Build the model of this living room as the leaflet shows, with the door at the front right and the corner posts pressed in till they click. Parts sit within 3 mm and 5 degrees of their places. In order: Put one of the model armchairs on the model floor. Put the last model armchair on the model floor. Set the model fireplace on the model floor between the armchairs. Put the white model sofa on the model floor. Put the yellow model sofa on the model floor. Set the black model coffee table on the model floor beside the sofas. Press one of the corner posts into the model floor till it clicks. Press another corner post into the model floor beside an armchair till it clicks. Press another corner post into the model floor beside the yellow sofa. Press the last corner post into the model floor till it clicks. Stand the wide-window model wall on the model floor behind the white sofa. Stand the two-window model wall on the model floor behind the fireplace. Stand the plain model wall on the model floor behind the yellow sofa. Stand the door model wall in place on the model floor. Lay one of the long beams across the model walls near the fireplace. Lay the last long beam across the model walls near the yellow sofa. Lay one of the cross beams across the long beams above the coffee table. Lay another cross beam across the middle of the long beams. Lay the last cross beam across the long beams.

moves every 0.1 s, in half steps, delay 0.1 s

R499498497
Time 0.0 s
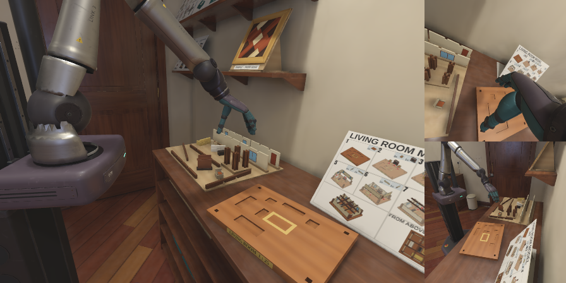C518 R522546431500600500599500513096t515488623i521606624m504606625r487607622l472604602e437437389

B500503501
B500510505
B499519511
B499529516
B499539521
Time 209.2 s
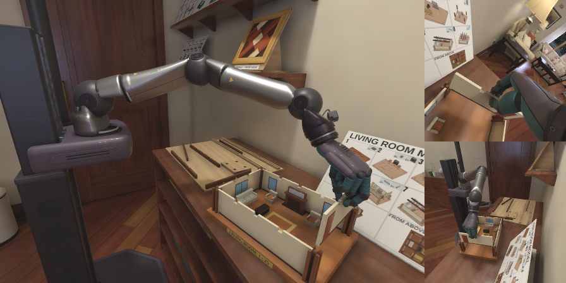C518 R577564352503600496562496421001t515539624i524555625m507555625r490543556l478542550e490495429

R497516500
R497512500
hold
hold
hold
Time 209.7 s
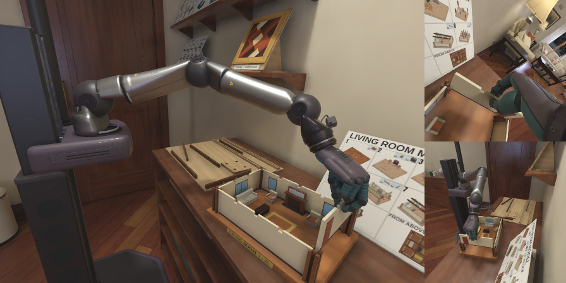C518 R577567352503600496562495421001t515539624i524555625m507555625r490543556l478542550e490496429

hold
R497508500
R497520500
R497532500
R499540502
R500546500
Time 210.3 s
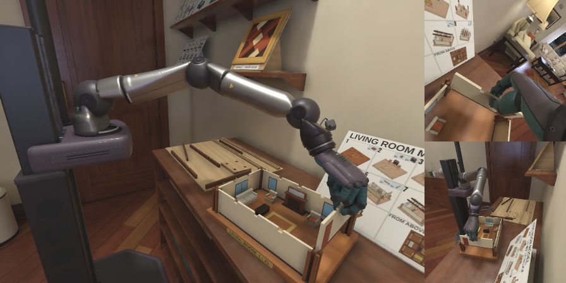C518 R577569352503600496562495421001t515539624i524555625m507555625r490543556l478542550e491498429

R498548499
R498548499502500501500
R497546500
R497540500
R497534500
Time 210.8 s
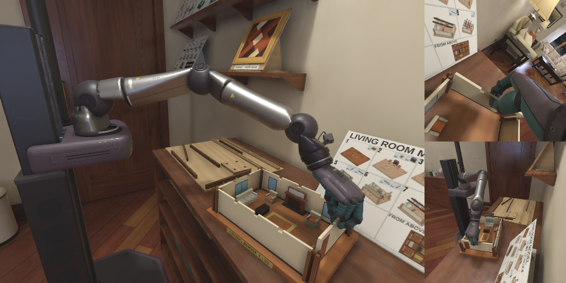C518 R577579352502600496562496421001t515539624i524555625m507555625r490543556l478542550e492503428

R497526500
R497518500
R497510500
hold
hold
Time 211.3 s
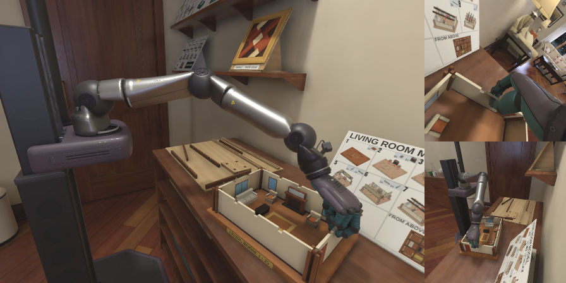C518 R577585352502600497562496421001t515539624i524555625m507555625r490543556l478542550e493506427

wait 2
Rt501507498i499497499m499496498
R497500500t500501500i500499500m500499500
Rt500498500i500502500m500502500
R497498500t500496500i500504500m500504500
R499488502t500494500i500507500m500507500r500499502l500499501e502506504
R499470502t500499500i500502500m500502500r500497503
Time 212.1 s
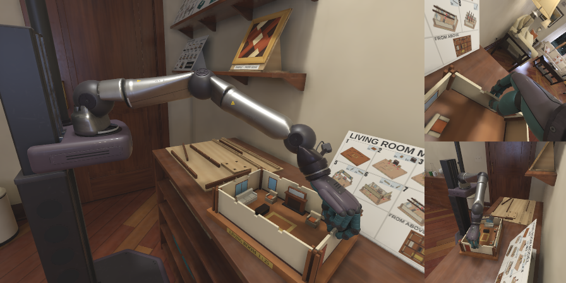C518 R577585352502600497562496421007t515535624i524558626m507558625r490543556l478542550e493506427

R495440506t500495500i500506500m500505500r500498506l500498505
R490416515500496500500i500504500l500499504
R479410537500490500500r500500503l501499506
R466422562500484500500r500500502
R451452591500478500500r500500502l501500504
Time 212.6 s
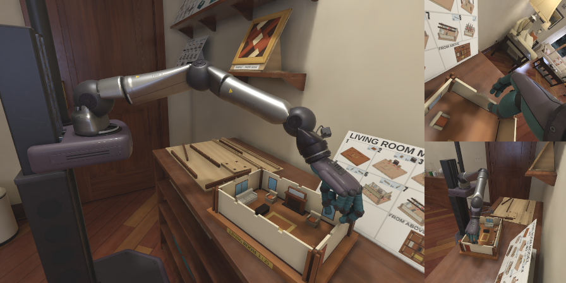C518 R576573355502600497564496423019t515530625i524564626m507564625r490540562l478539557e491499430

R439480613500472500500r500500502l500500502
R435500625502468501500r500500502e442408567
R431510629500466503500r500500502e441412555
R430514631500466503500
R430514631500468503500
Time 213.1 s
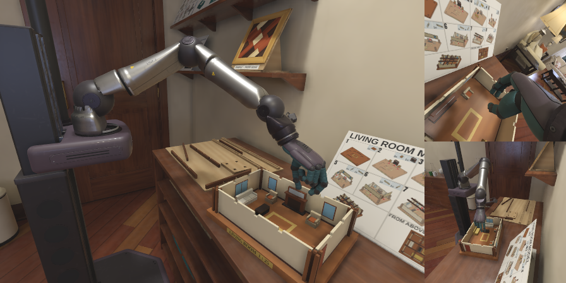C518 R564570377503600497578496437020t515529624i524565626m507564625r490540565l478539559e481480443

R430512631502468501500
R431512629502468501500
R431512629502466501500
R431514629502466501500
R433512631502466501500
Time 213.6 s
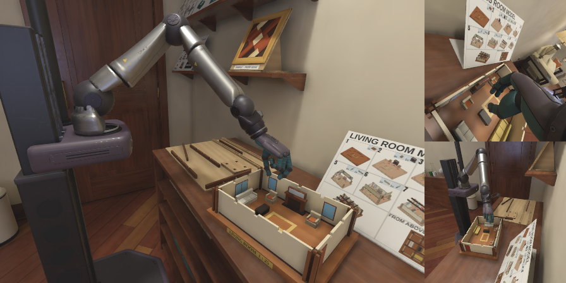C518 R552573400503600498588497453020t515529624i524565626m507564625r490540566l478539559e469463445

R431512629502466501500
R431512629500466500500
R431512629500466500500
R433512631502466501500
R433512631500466503500
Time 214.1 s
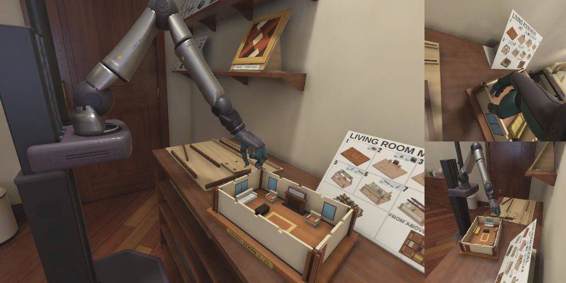C518 R538576428503600499597497477020t515529624i524565626m507564625r490540566l478539559e460453439

R433512628500466503500
R433512628502466501500
R433512628502468501500e481494518
R433512628502468501500
R431514629502468501500
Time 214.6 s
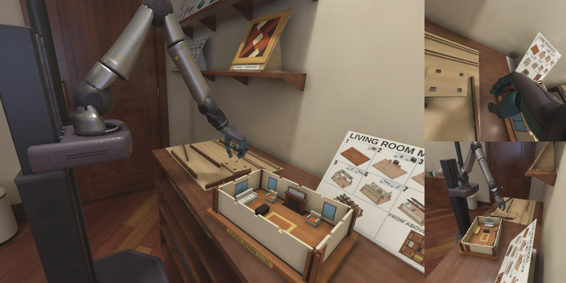C518 R525578454502600499600498500020t515529624i524565626m507564625r490540566l478539559e455450442

R431512629500466500500
R431514629500466500500
R433514628500466500500
R433514628500468503500
R433512628500468503500
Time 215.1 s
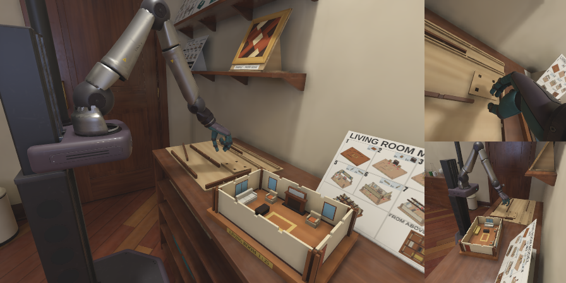C518 R511581479502600499597499522020t515529624i524565626m507564625r490540566l478539559e451451450

R433512628502468501500
R433514628502466501500
R436522620502468501500e488526551
R442532610500472500500e498534552
R456548582500478500500e518542542
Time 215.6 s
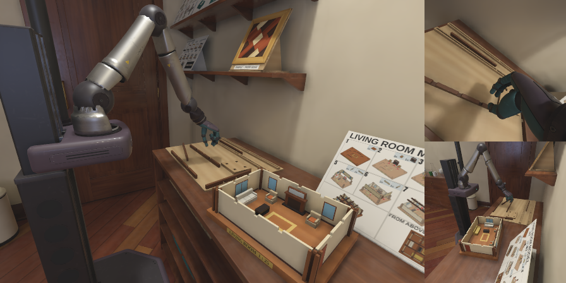C518 R500584502501600500591500541020t515529624i524565626m507564625r490540566l478539559e446454461

R471556553500486500500
R485552526
R493538509
R498522503
R498512499
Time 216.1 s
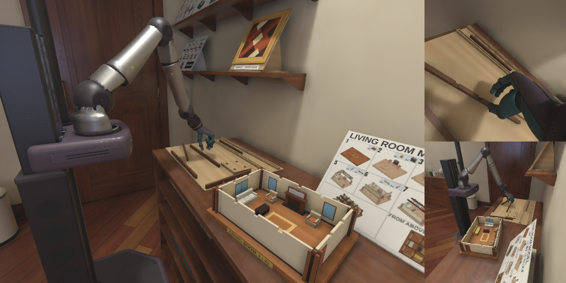C518 R494594513501600499586500550020t515529624i524565626m507564625r490540566l478539559e450462468

hold
hold
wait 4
R501498496
hold
hold
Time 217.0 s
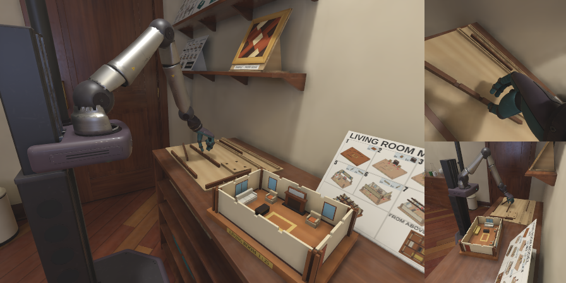C518 R494596513500600499586500550020t515529624i524565626m507564625r490540566l478539559e452463468

hold
hold
R500510497
R498520496502498501500
R498536496
R498542496t500505500i500494500m500495500
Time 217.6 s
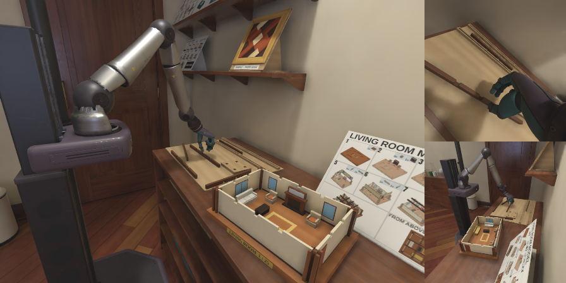C518 R494597513500600499586500551020t515529624i524565626m507564625r490540566l478539559e453464468

R500540497
R500532497t500505500i500494500m500495500
Rt500505500i500493500m500495500
Rt500505500i500494500m500495500
Rt500500499i499498499m500494500
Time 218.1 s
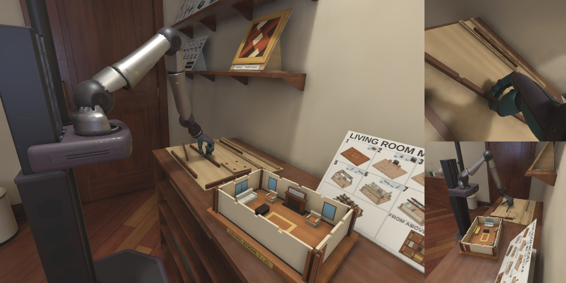C518 R494604513500600500586500551008t515535625i524558626m507558625r490540566l478539559e458469468

Rt501505498i499496498m499499499
Rt501510497i498494498m499497498r500500498l501500498
Rt502516495i499493498m499496497r500500497
R500486497502500501500m500495497l501500497
R500470497503500502500i498492497r500500497
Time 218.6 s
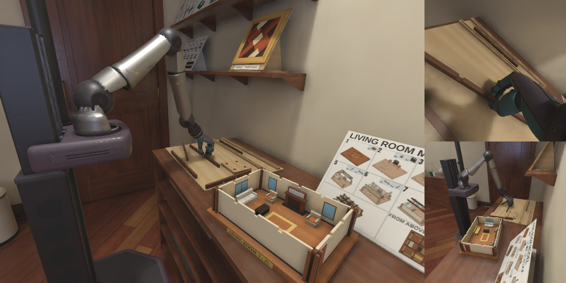C518 R494604513500600500586500551006t515535624i524556626m506556625r490540564l479539558e459470468

R501438496r500500497l501500498
R502410494t501513496l500500498
R509392479r500500497l500500498
R518388461
R532398434500498500500r500501497l500501498
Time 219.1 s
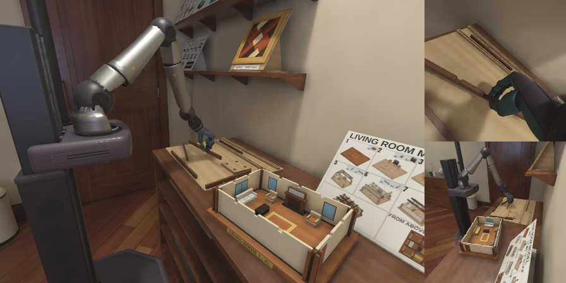C518 R494593512499600501586500551005t514536624i524556626m507557625r490540560l479539555e452460464

R544412412
R554432392500496500500
R560448382500496500500r500501499l500501498
R564464373500496500500
R567474369500496500500
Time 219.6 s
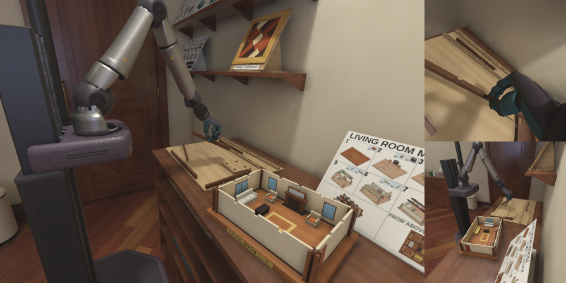C518 R503576496499600501585500552005t514536624i523556626m507557625r490541557l479541552e450448447

R569480366500494500500r499501499l500501499
R569484364
R569486364501494498500
R569488364
R570488362501496498500
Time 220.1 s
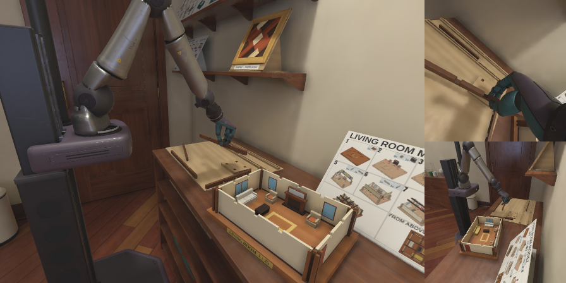C518 R517572471499600501583501555005t514536624i523556626m507557625r490542556l478542551e458447420

R570488362502496501500
R570488362502496501500
R570488362500496500500
R569488364500496500500e497536401
R569488364500496500500e497536414
